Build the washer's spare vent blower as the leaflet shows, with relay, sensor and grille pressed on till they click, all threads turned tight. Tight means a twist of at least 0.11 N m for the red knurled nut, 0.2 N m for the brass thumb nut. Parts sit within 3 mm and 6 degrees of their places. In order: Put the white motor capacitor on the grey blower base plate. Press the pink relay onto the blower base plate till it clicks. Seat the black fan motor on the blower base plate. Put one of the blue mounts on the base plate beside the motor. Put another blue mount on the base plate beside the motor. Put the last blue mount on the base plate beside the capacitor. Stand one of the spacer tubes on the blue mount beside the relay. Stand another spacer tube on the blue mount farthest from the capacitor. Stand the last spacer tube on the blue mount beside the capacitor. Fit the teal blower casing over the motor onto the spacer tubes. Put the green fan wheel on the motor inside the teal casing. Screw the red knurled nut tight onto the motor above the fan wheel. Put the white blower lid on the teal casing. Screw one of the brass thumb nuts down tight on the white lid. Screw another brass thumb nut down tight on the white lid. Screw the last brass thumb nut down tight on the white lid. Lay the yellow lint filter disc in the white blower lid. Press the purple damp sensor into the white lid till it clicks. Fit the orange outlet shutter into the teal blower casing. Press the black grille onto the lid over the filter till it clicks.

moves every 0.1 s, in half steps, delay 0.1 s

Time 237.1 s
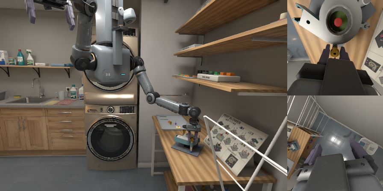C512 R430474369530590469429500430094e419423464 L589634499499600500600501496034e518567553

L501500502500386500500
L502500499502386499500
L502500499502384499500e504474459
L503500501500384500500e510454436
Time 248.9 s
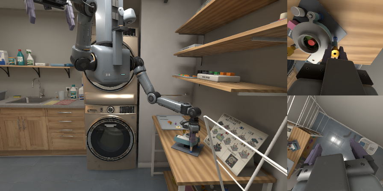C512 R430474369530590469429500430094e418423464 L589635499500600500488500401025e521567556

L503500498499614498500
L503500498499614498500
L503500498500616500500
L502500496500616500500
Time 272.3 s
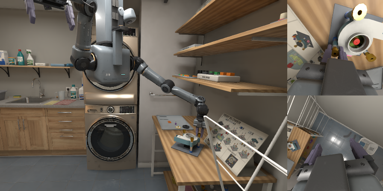C512 R430474369530590469429500430094e419423464 L609634517500600500422500562025e549542562

L500504500500616500500
L500504500499616498500
L500504500499616498500
L500504500500614500500
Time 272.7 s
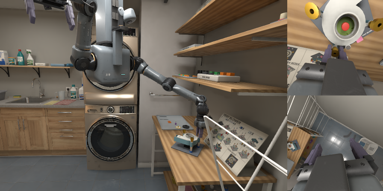C512 R430474369530590469429500430094e419423464 L609634517500600500497500600025e551538559

L500504500500614500500
L500504500500616500500e499498496
L500504500500616500500
L500504500500608500500
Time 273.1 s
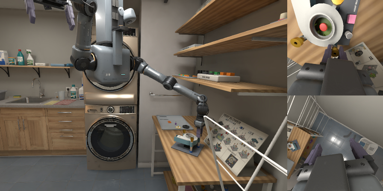C512 R430474369530590469429500430094e419423464 L609634518500600500573500568025e552536557

L500504500500568500500
L500504500500526500500
hold
hold
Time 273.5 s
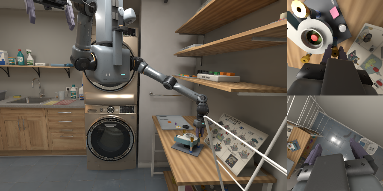C512 R430474369530590469429500430094e418423464 L609634518500600500597500522025e552534556

L500500500
hold
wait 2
L500502500500500500510
L500504500500498500509e498506504
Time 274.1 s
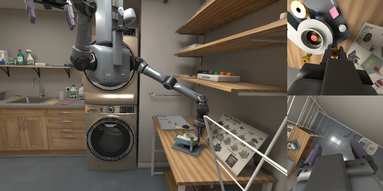C512 R430474369530590469429500430094e418423464 L609634518500600500598500522025e552535556

Le497508507
L500506500500488500500
L500506500500448500500
L499502498500408500500
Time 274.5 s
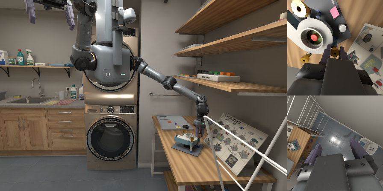C512 R430474369530590469429500430094e419423464 L609634518500600500597500526034e552535557

L502498499499390498500e496520519
L503498501500386500500
L499502503500384500500
L499500498500384500500
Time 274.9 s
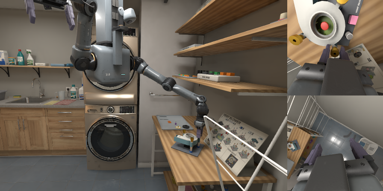C512 R430474369530590469429500430094e419423464 L609635518500600500551500586034e551538559

L498502501500386500500e489526517
L502500499500386500500
L500502500500384500500
L499500498500384500500
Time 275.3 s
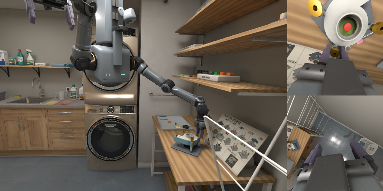C512 R430474369530590469429500430094e419423464 L609635518500600500467500595034e549543562

L498500501500386500500
L500500500500386500500e477532505
L500500500500386500500
L498502501500386500500
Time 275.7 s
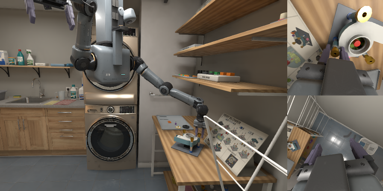C512 R430474369530590469429500430094e418423464 L609634517500600500407500536034e545549564

L500500500500384500500
L500500500500384500500
L500500500500386500500
L500502500500386500500
